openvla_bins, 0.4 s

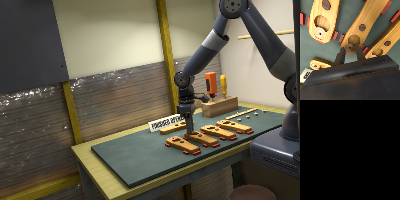R 173 128 1165, 14 97 21, -30 24 -92, 33. Base. Camera 437, -15 -97 -20

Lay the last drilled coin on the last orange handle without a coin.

129 123 129 128 128 128 102 128 128 128
